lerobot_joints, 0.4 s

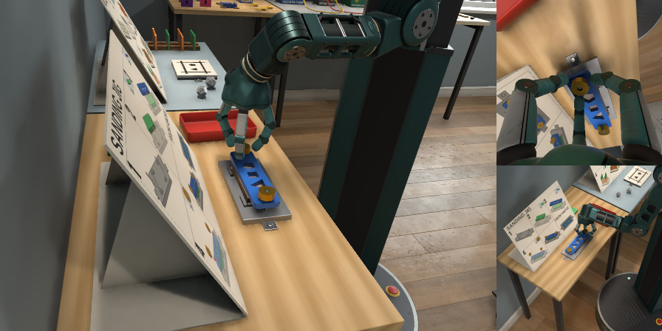R joints 50 3 89 -37 -76 -110, 253 -306 56, 1 0 -100, 43 90 0, 41, tips 0 -28 151, 25 15 151, -25 14 151. Torso joints 838. Base. Camera 949 -176 432, -85 -14 -51, -21 97 9
{"j1.pos": 50.2, "j2.pos": 2.8, "j3.pos": 89.1, "j4.pos": -36.7, "j5.pos": -75.5, "j6.pos": -110.3, "grip.pos": 28, "thumb_x.pos": 0.0, "thumb_y.pos": -28.4, "thumb_z.pos": 151.3, "index_x.pos": 25.2, "index_y.pos": 14.6, "index_z.pos": 151.4, "middle_x.pos": -25.0, "middle_y.pos": 14.4, "middle_z.pos": 151.4, "t1.pos": 838.3, "forward.pos": 0.0, "left.pos": 0.0, "turn_left.pos": 0.0}

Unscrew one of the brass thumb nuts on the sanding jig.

{"j1.pos": 50.2, "j2.pos": 13.4, "j3.pos": 75.2, "j4.pos": -36.7, "j5.pos": -104.3, "j6.pos": -69.6, "grip.pos": 29, "thumb_x.pos": 0.0, "thumb_y.pos": -27.6, "thumb_z.pos": 152.9, "index_x.pos": 23.9, "index_y.pos": 14.3, "index_z.pos": 152.4, "middle_x.pos": -24.5, "middle_y.pos": 14.0, "middle_z.pos": 152.9, "t1.pos": 838.3, "forward.pos": 0.0, "left.pos": 0.0, "turn_left.pos": 0.0}
